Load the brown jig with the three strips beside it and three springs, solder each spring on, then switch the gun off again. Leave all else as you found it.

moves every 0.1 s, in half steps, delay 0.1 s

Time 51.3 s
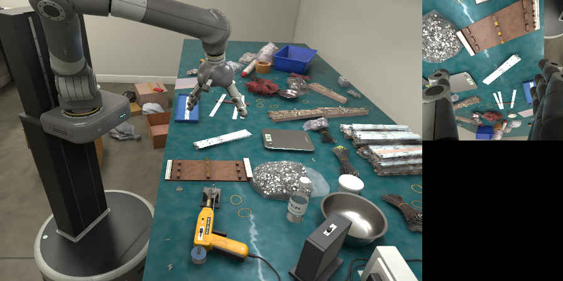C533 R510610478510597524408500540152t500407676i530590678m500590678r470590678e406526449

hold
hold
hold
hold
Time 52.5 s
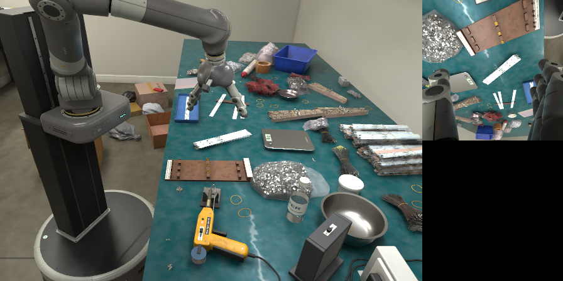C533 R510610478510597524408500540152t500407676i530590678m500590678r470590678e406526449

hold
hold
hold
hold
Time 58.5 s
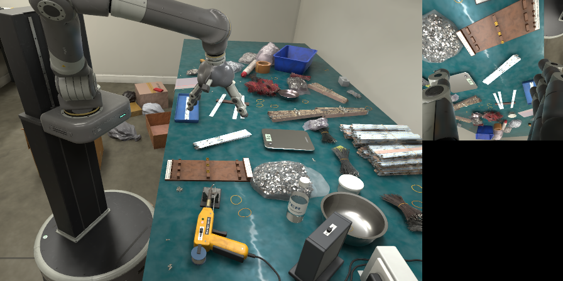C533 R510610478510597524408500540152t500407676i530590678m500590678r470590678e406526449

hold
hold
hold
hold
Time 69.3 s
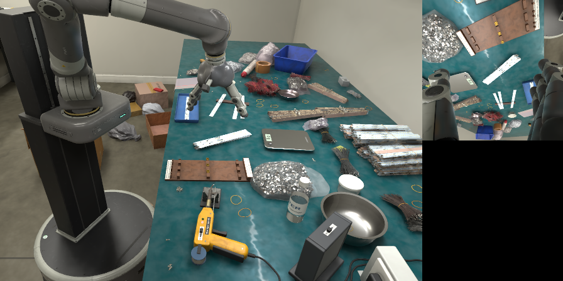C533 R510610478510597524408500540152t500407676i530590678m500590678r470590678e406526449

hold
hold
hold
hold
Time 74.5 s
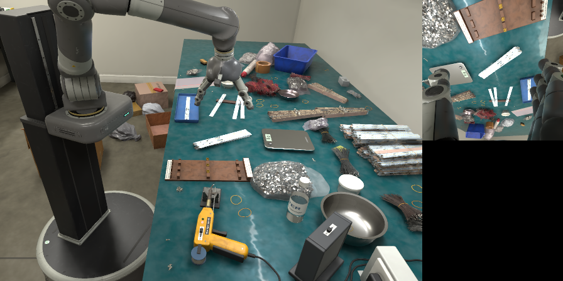C533 R518610497507597525403500526152t500407676i530590678m500590678r470590678e422526453

B520501570
R498500501500498500500 B521501575
B522502577
B522502578
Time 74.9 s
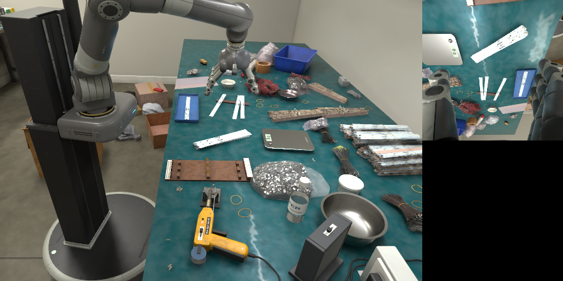C533 R525610526501597526400500504152t500407676i530590678m500590678r470590678e442526463

R501500502 B522502575
B521502572
B520501567
B518501561
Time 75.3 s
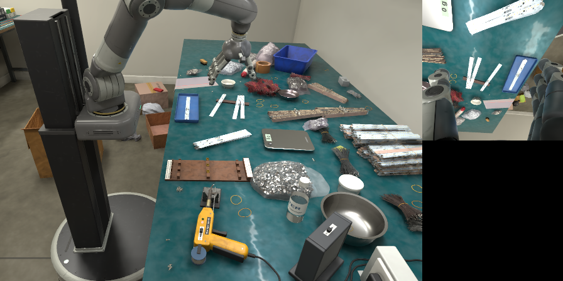C533 R526610558495597525402500480152t500407676i530590678m500590678r470590678e459527477

B516501555
B513501546
R501500497 B510501535
B506501524
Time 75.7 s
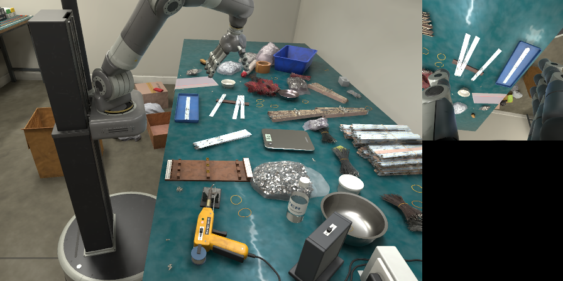C533 R523610580491597524406500465152t500407676i530590678m500590678r470590678e468527488

B503500512
R501498497500502500500
hold
hold
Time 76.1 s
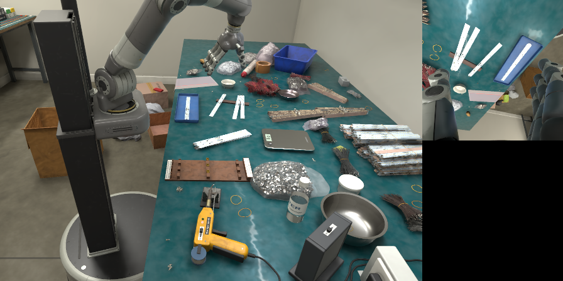C533 R522610584490597524407500463152t500407676i530590678m500590678r470590678e469526490

hold
hold
hold
hold
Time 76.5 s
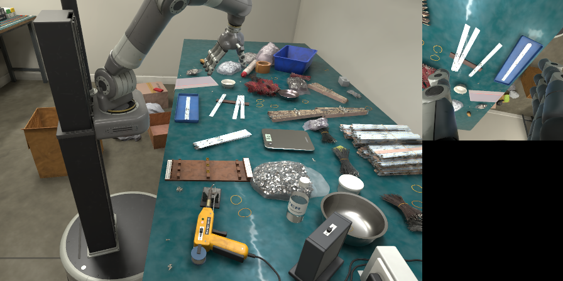C533 R522610583490597524407500463152t500407676i530590678m500590678r470590678e469526490

Ri500502499r500502499
Ri500510495r500510495
Ri500520490r500520490
Ri500523487r500523487
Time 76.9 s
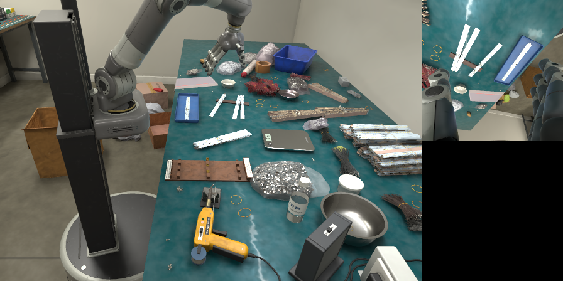C533 R522610583490597524407500463152t500407676i530596676m500590678r470596676e469526490

Ri500524484r500524484
hold
Ri500509492r500509492
hold
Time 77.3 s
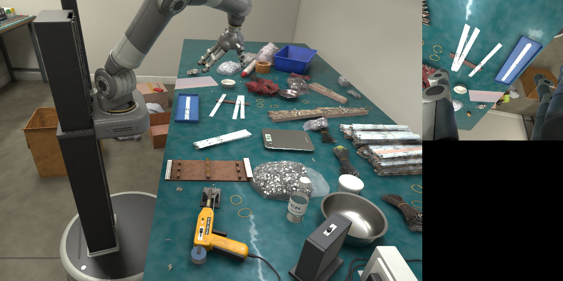C533 R522610583490597524407500463152t500407676i530622659m500590678r470623659e469526490

hold
hold
hold
hold
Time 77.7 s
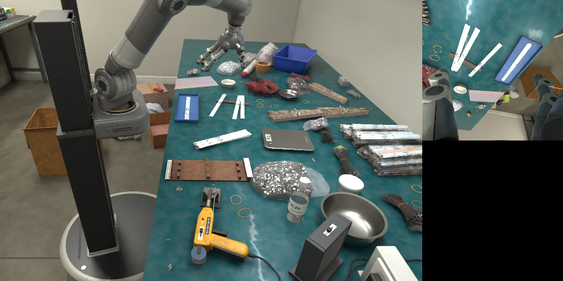C533 R522610583490597524407500463152t500407676i530624657m500590678r470624657e469526490

hold
hold
hold
hold
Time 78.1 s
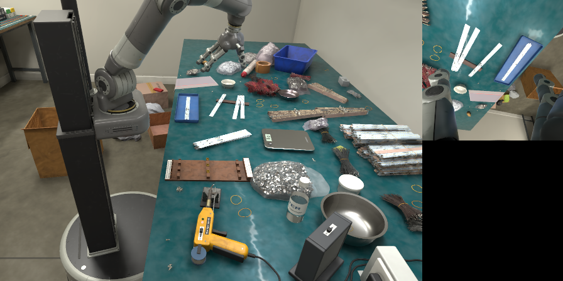C533 R522610583490597524407500463152t500407676i530624657m500590678r470624657e469526490

hold
hold
hold
hold
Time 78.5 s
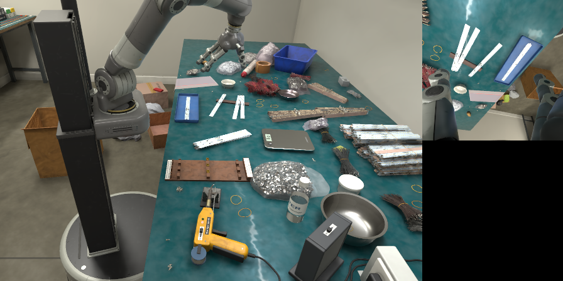C533 R522610583490597524407500463152t500407676i530624657m500590678r470624657e469526490

hold
hold
hold
hold
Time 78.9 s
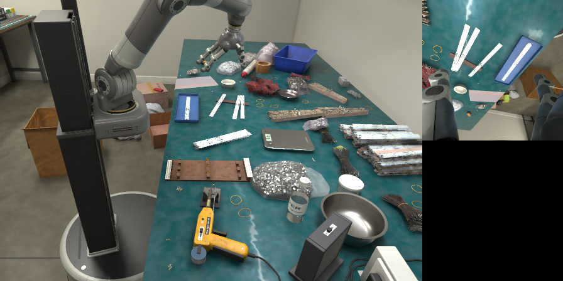C533 R522610583490597524407500463152t500407676i530624657m500590678r470624657e469526490

hold
hold
hold
hold
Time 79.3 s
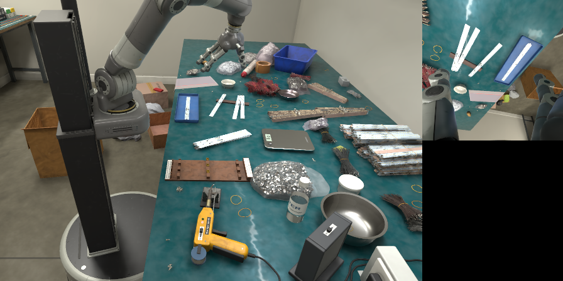C533 R522610583490597524407500463152t500407676i530624657m500590678r470624657e469526490

hold
hold
hold
hold
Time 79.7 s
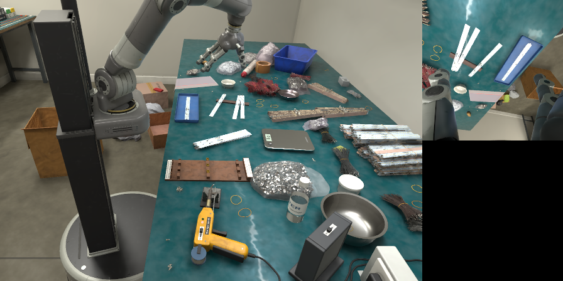C533 R522610583490597524407500463152t500407676i530624657m500590678r470624657e469526490

hold
hold
hold
hold
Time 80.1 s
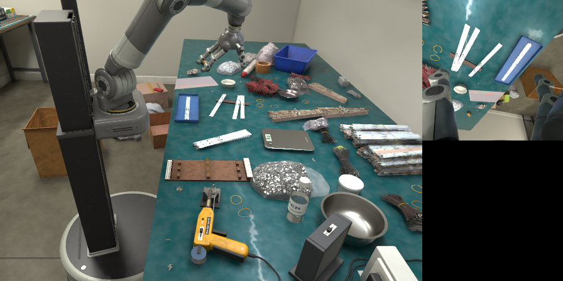C533 R522610583490597524407500463152t500407676i530624657m500590678r470624657e469526490

hold
hold
hold
hold
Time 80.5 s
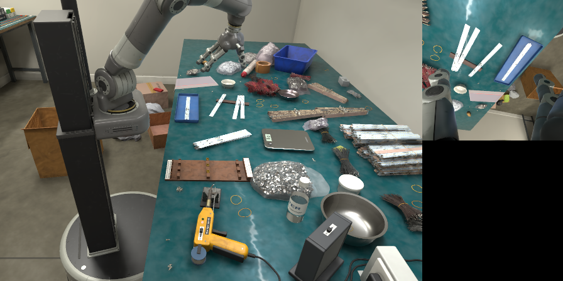C533 R522610583490597524407500463152t500407676i530624657m500590678r470624657e469526490

hold
hold
hold
hold
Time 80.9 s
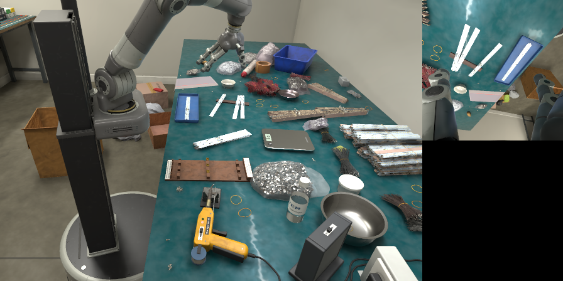C533 R522610583490597524407500463152t500407676i530624657m500590678r470624657e469526490

hold
hold
hold
hold
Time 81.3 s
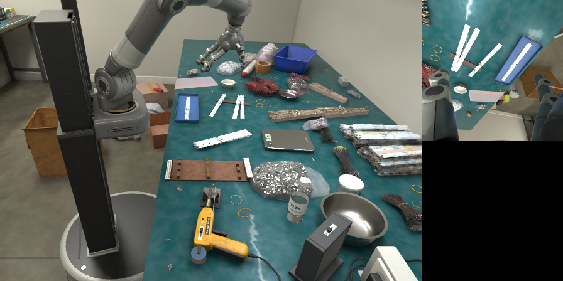C533 R522610583490597524407500463152t500407676i530624657m500590678r470624657e469526490

hold
hold
hold
hold
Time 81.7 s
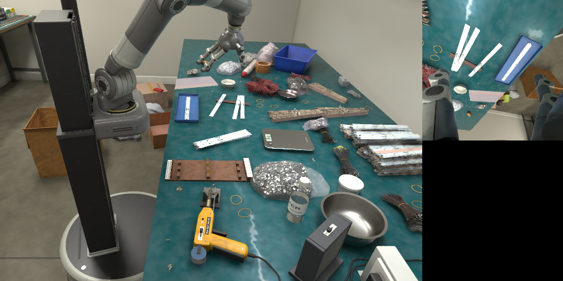C533 R522610583490597524407500463152t500407676i530624657m500590678r470624657e469526490

hold
hold
hold
hold
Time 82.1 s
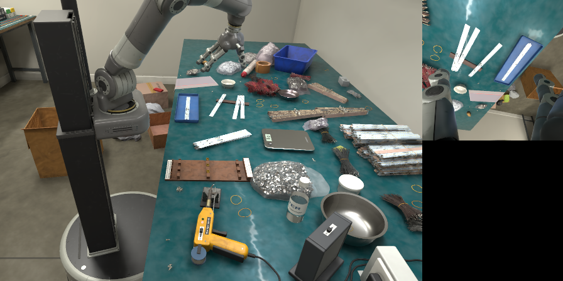C533 R522610583490597524407500463152t500407676i530624657m500590678r470624657e469526490

hold
hold
hold
hold
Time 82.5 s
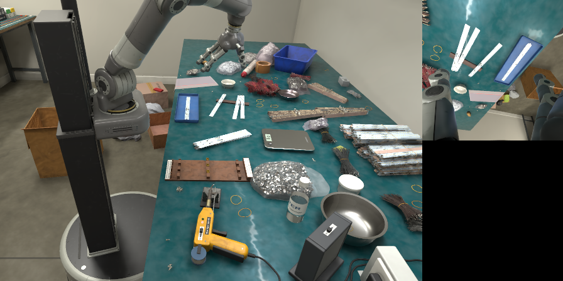C533 R522610583490597524407500463152t500407676i530624657m500590678r470624657e469526490

hold
hold
hold
hold
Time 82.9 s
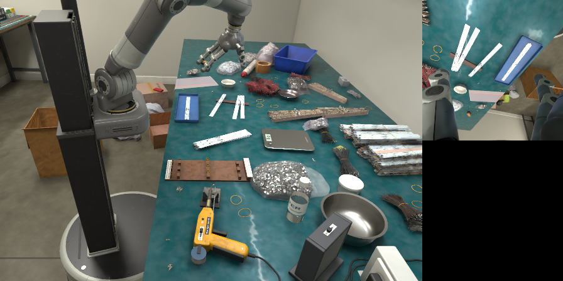C533 R522610583490597524407500463152t500407676i530624657m500590678r470624657e469526490

hold
hold
hold
hold
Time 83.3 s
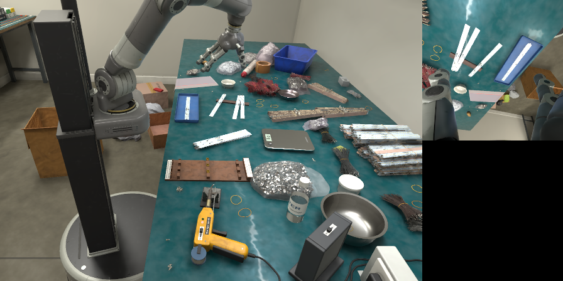C533 R522610583490597524407500463152t500407676i530624657m500590678r470624657e469526490

hold
hold
hold
hold
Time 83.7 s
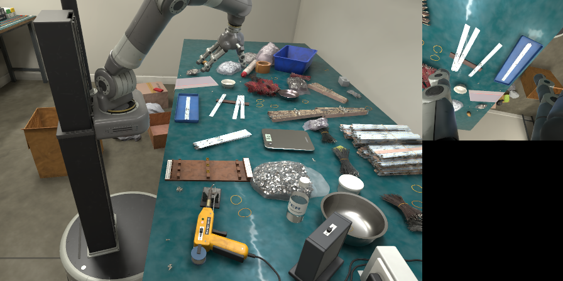C533 R522610583490597524407500463152t500407676i530624657m500590678r470624657e469526490

hold
hold
hold
hold
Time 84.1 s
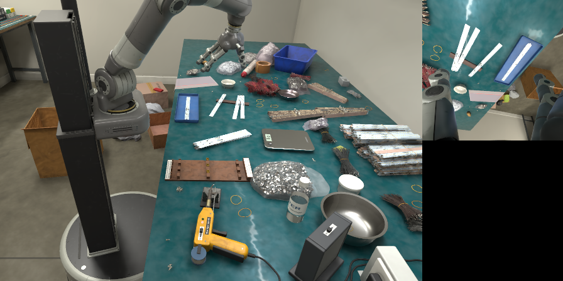C533 R522610583490597524407500463152t500407676i530624657m500590678r470624657e469526490

hold
hold
hold
hold
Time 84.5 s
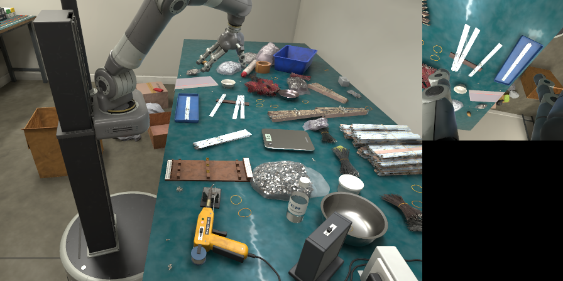C533 R522610583490597524407500463152t500407676i530624657m500590678r470624657e469526490

hold
hold
hold
hold
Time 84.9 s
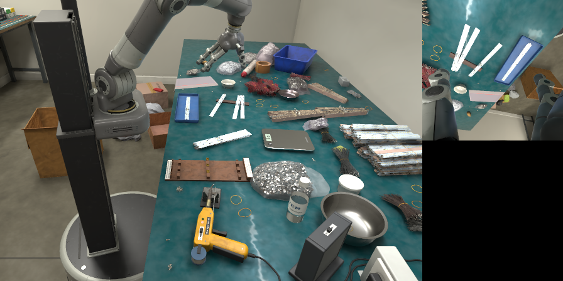C533 R522610583490597524407500463152t500407676i530624657m500590678r470624657e469526490

hold
hold
hold
hold
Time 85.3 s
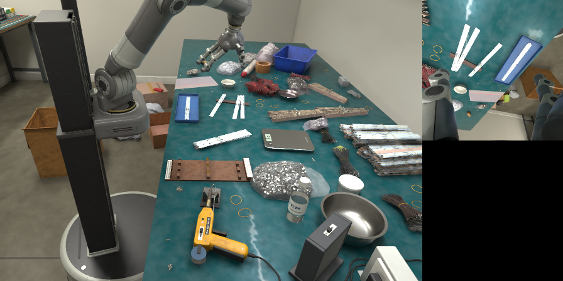C533 R522610583490597524407500463152t500407676i530624657m500590678r470624657e469526490

hold
hold
hold
hold
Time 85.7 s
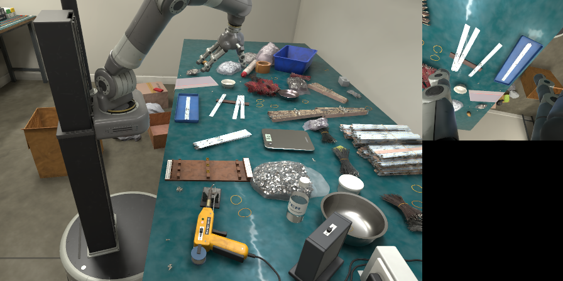C533 R522610583490597524407500463152t500407676i530624657m500590678r470624657e469526490

hold
hold
hold
hold
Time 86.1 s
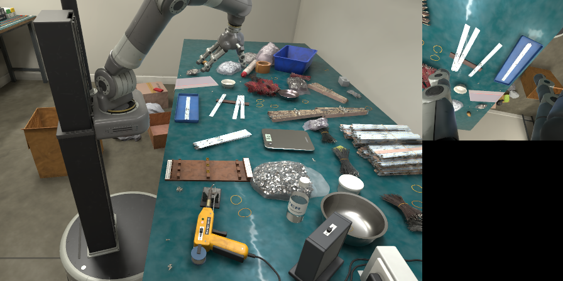C533 R522610583490597524407500463152t500407676i530624657m500590678r470624657e469526490

hold
hold
hold
hold
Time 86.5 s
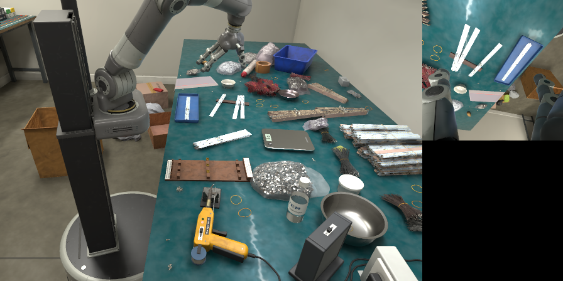C533 R522610583490597524407500463152t500407676i530624657m500590678r470624657e469526490

hold
hold
hold
hold
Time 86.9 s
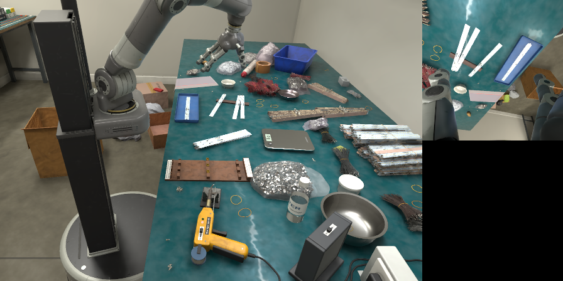C533 R522610583490597524407500463152t500407676i530624657m500590678r470624657e469526490

hold
hold
hold
hold
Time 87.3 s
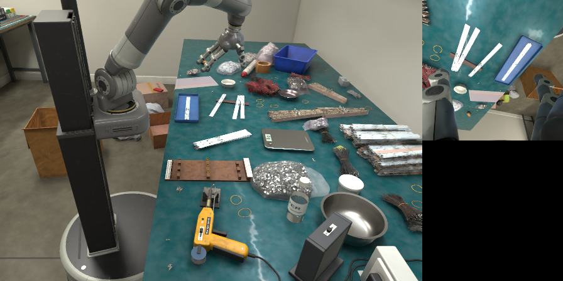C533 R522610583490597524407500463152t500407676i530624657m500590678r470624657e469526490

hold
hold
hold
hold
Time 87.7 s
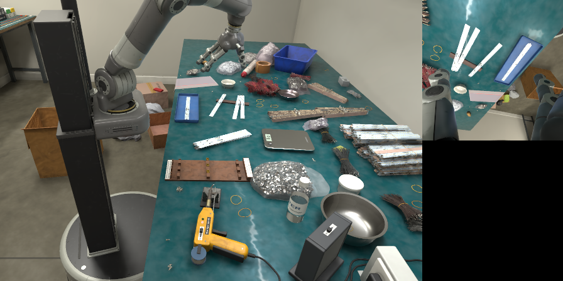C533 R522610583490597524407500463152t500407676i530624657m500590678r470624657e469526490

hold
hold
hold
hold
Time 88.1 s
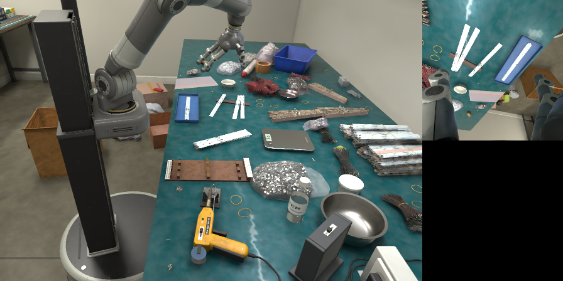C533 R522610583490597524407500463152t500407676i530624657m500590678r470624657e469526490

hold
hold
hold
hold
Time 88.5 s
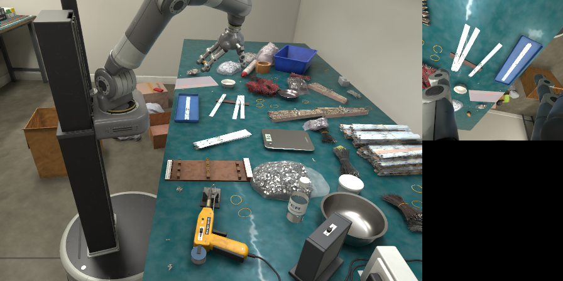C533 R522610583490597524407500463152t500407676i530624657m500590678r470624657e469526490

hold
hold
hold
R504510507498524501500t500503500m500498500e507506496
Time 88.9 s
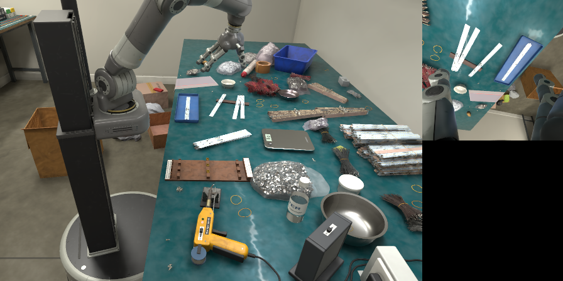C533 R522610583490597524407500463152t500407676i530624657m500590678r470624657e469526490

R508520514496548500500t500511500m500489500e503500505
R510524517494560501500t500511499m500488500
R509524520494564501500t500509499m500489500
R511526519494566501500t500508499m500490500e478476547
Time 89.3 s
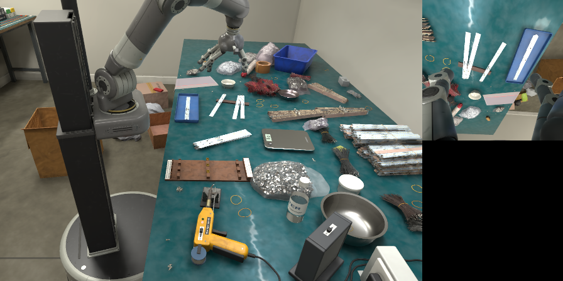C533 R523614587498597522400498499137t500418677i530624657m500579679r470624657e468525494

R512526518495566503500t500507499m500489499e480480550
R512524518497566502500t500507499m500490499
R512524521497564502500t500507500m500489500
R512526521497564504500t500507500m500488500
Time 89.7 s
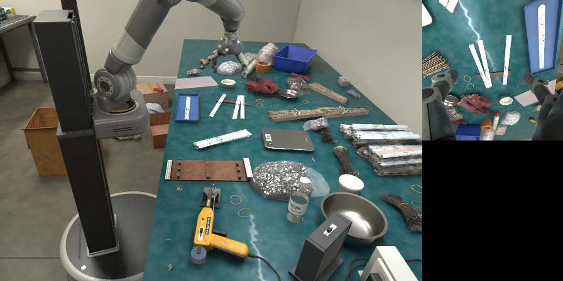C533 R526620591506598518412496548116t500426676i530624657m500566678r470624657e466522505

R513526520497566504500t500508500m500487500
R512526518497566504500t500509500m500488500
R511526519498566505500t500509500m500488497
R513526520500566504500t500509500m500488491
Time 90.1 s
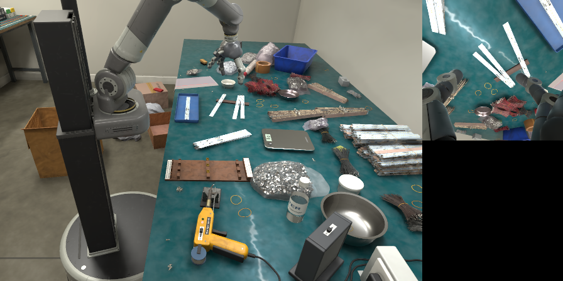C533 R529626595509599512447495585093t500435676i530624657m500551678r470624657e468523514

R515526519500566504500t500509500m500487486
R512526518501566506500t500510500m500488486
R513526520503566505500t500510500m500489491
R513526520502564503500t500510497m500491496
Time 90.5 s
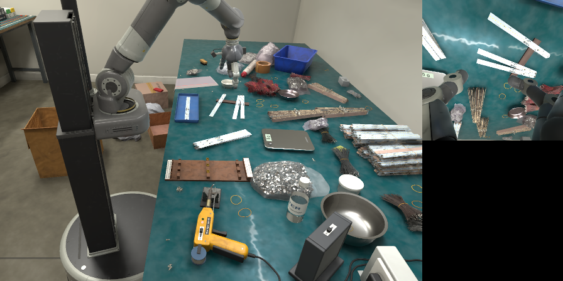C533 R532632599509599507496493600066t500445676i530624657m500534663r470624657e471526523

R511526519502564503500t500512490m500498499e517516527
R511526519504566503500t500512485m500497499
R514526517506566503500t500512485
R513526520506564503500t500510490
